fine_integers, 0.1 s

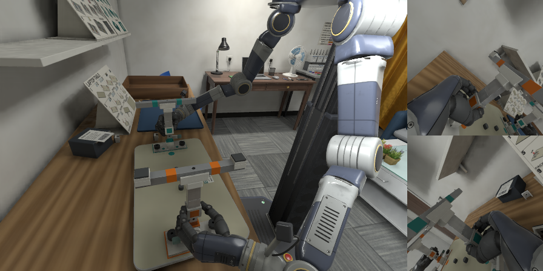R 545 -39 923, -14 99 -7, 99 14 2, 29, tips 16 24 124, 21 68 126, 3 68 125, -13 61 121, -28 65 110. L 456 370 924, 33 -94 -8, -95 -33 -2, 29, tips 17 -27 124, 21 -71 125, 4 -71 126, -13 -65 122, -27 -67 109. Base. Camera 482 657 1298, -11 -86 -51, -99 9 5
54542,-3897,92331,-11421,-13404,-10841,2885,1644,2404,12405,2121,6791,12553,331,6787,12543,-1294,6126,12137,-2791,6463,10956,45601,36996,92436,15167,-10982,14094,2913,1675,-2680,12433,2100,-7096,12548,370,-7092,12562,-1279,-6477,12177,-2744,-6727,10943,0,0,0

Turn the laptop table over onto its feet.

54488,-3877,92031,-11317,-13554,-10995,1393,2021,5509,11302,2061,4858,11919,435,5723,12110,-1262,5933,12084,-2780,6515,10954,45567,36979,91997,15112,-11093,14293,1396,2039,-5687,11334,2065,-5240,12041,373,-5876,12166,-1261,-6335,12149,-2750,-6791,10941,2,8,3
